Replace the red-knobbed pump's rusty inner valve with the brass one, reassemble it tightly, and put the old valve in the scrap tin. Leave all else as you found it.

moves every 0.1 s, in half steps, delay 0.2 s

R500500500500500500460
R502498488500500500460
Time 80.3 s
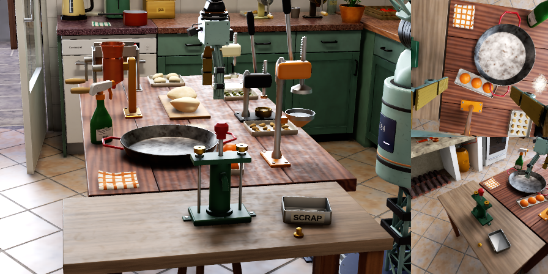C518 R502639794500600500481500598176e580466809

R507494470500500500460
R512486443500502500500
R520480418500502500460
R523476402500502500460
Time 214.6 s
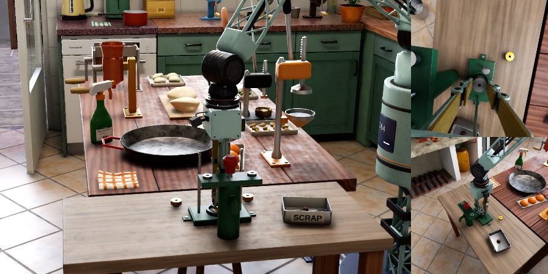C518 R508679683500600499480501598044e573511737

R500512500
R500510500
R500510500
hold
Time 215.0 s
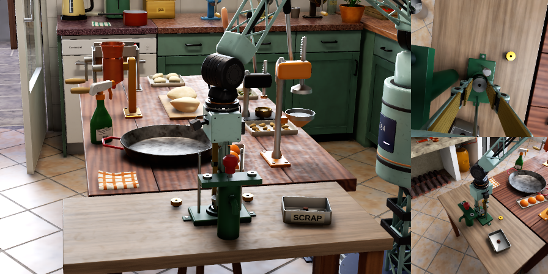C518 R508682683500600500480500598044e572513737

hold
R500502500500500500513
hold
hold
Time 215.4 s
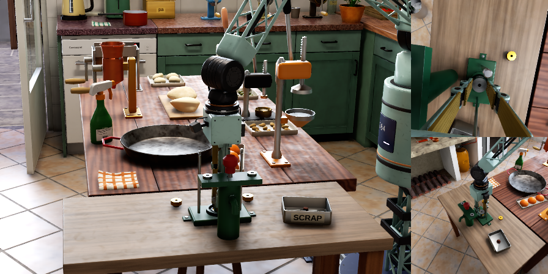C518 R508683683500600500480500598044e571514736

hold
R500496500
R500480500
R501460498
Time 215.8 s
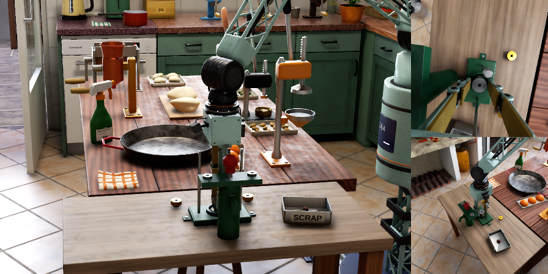C518 R508683683500600500480500598057e571514736

R501430496
R502410494502500501517
R502392490
R503388486501500498500
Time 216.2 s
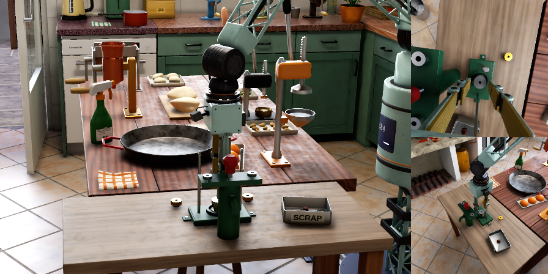C518 R508673682500600499480500598057e574509738

R501388485
R502390484
R504408478
R506428472
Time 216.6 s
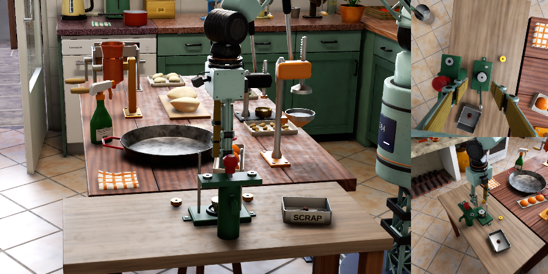C518 R509652680499600499480500598074e581496742

R507452462
R509470452
R513488430
R516496416
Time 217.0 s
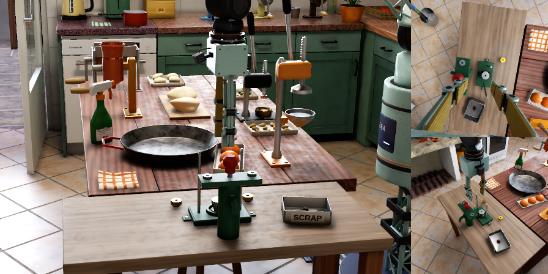C518 R510635673500600500480500598074e586491743

R516500423
R512502445
R506502472
hold
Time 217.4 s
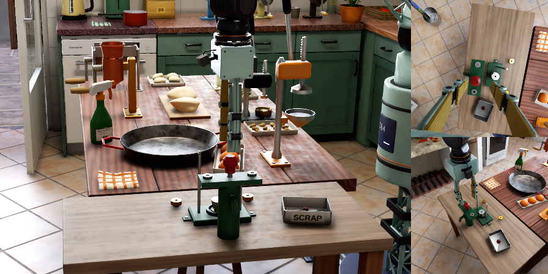C518 R513633658500600501480499598074e588497734

hold
hold
R500522500
R500546500
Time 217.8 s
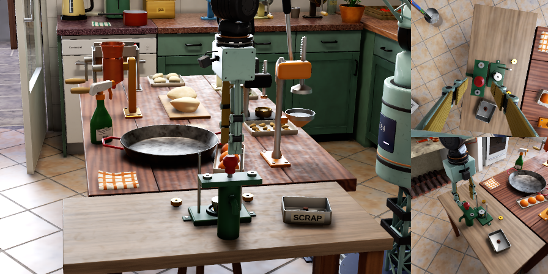C518 R514634656500600500480500598074e588499732

R498580499
R500596500
R500592500
R500572500
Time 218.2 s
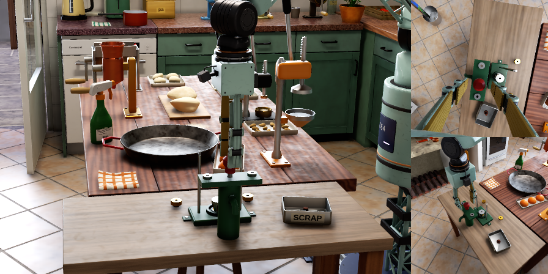C518 R514645656500600500480500598074e586503730

R500546500
R502530501
R500514500
hold
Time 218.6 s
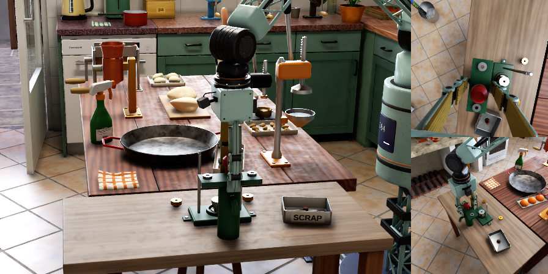C518 R514658656501600500480500598074e583510727

hold
R500498500500500500468
hold
R500500500
hold
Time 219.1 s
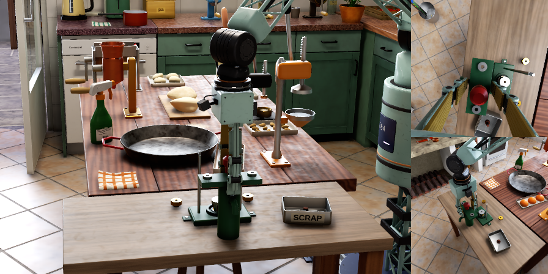C518 R514660656500600500480500598074e582511727

hold
hold
hold
hold
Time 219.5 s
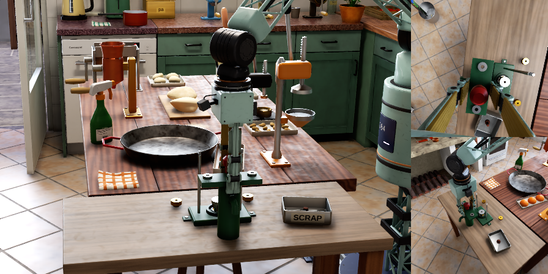C518 R514660656500600500480500598057e582511727

R500486500
R499468502
R498446510
R494432521
R490424543
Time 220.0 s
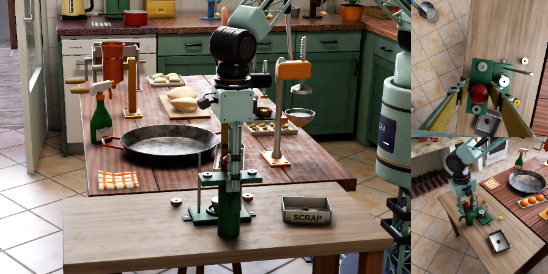C518 R514658656500600500480500598057e583510727

R487430559
R487436570
R485450571
R486460574
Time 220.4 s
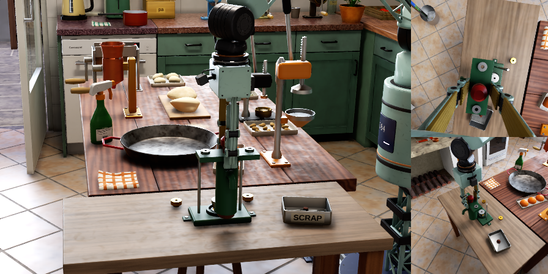C518 R512645666500600499480501598057e584500734

R487468570
R490492552
R495512530
R498520512
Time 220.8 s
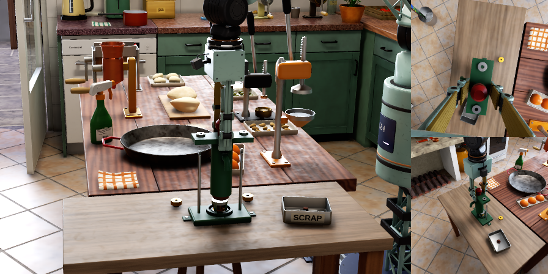C518 R508640680500600499480501598057e584491744

R501514503
R502500501
R500496500
hold
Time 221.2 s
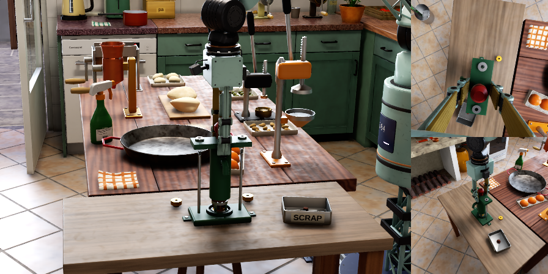C518 R508645683500600500480500598057e582493745

hold
R502502501
R502512501
R502518501
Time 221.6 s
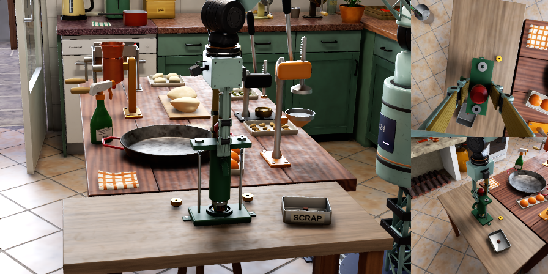C518 R508645683500600500480500598057e582493745

R500510500
R500502500
hold
hold
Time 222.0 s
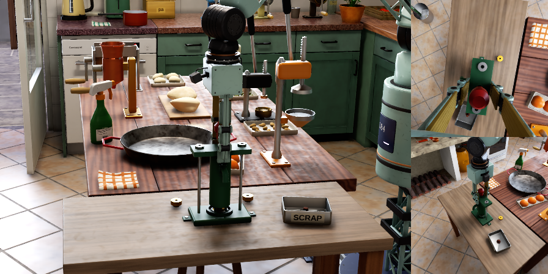C518 R508650683500600500480500598057e581495744

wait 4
R502492501
hold
hold
hold
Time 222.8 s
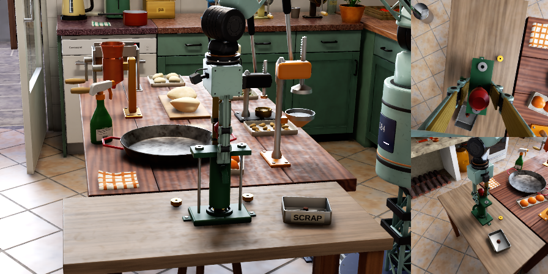C518 R508650683500600500480500598057e581495744

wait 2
R500498500
R500508500
R500514500
R502512501
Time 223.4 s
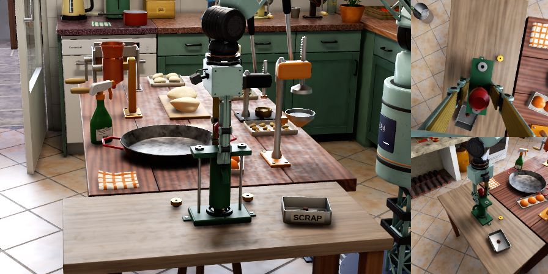C518 R508651683500600500480500598057e581496744

R502506501
R502504501
hold
hold
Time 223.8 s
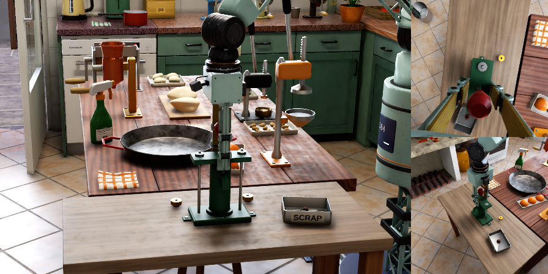C518 R508655683500600500480500598057e579498743

R500492500
hold
hold
hold
R500490500
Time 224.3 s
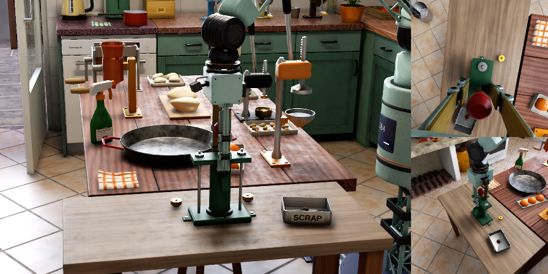C518 R508656683500600500480500598057e579498743

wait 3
R502500501500500500517
hold
hold
R500500500
R500498500
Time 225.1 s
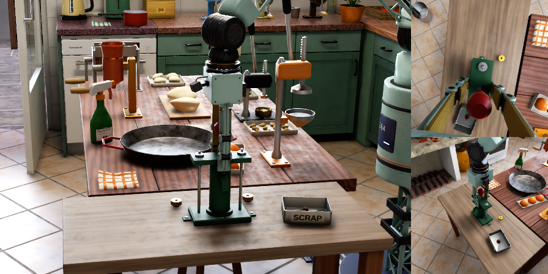C518 R508655683500600500480500598072e579498742

R499484502
R501466503
R500450500
R503444499
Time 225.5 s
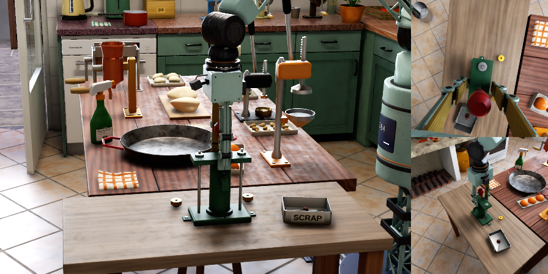C518 R508654683500600500480500598075e580497743

R509450503
R523460508
R549480518
R573496529
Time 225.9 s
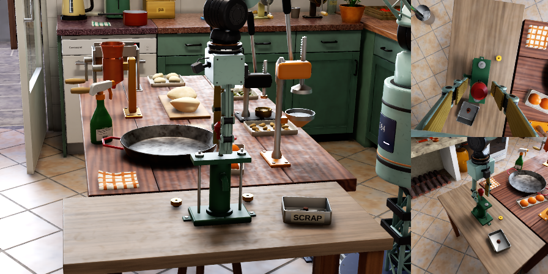C518 R509642683500600500480500598075e583491746

R588506539
R587516542
R571530543
R548544543
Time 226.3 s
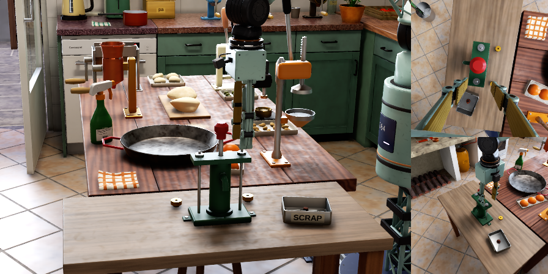C518 R525642690499600500480500598075e591481749

R524566545
R509586546501500498470
R497600548501500498500
R493604549
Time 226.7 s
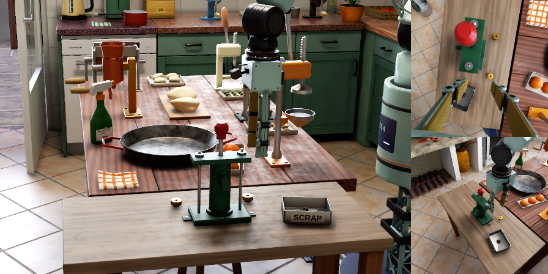C518 R534653699499600500480500598075e594478751

R485602546
R483596541
R483574530
R485548518
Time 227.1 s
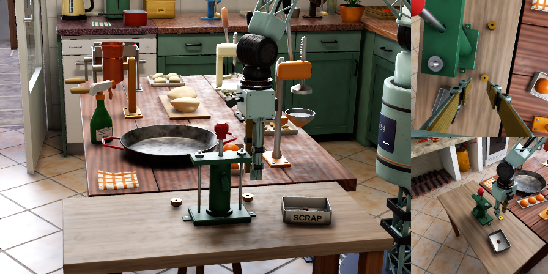C518 R532672708501600500480500598049e583489749

R491522507
hold
hold
hold
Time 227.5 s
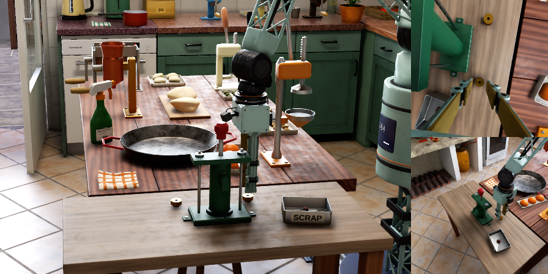C518 R529684712501600500480500598045e576497748

R500520500
R500538500
R501544498
R500532500
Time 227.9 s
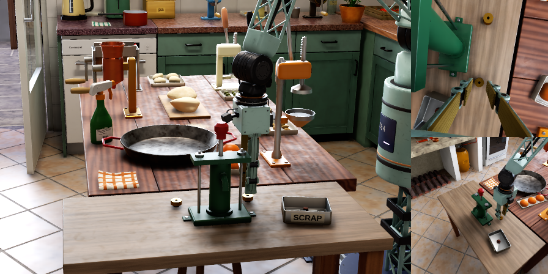C518 R529686712500600500480500598045e575498748

R500518500
hold
hold
R502500501500500500474
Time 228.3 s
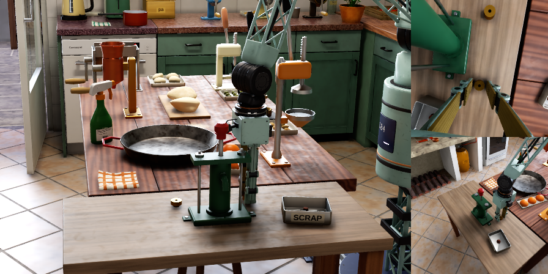C518 R529692712500600500480500598045e573503745

hold
R500500500
hold
hold
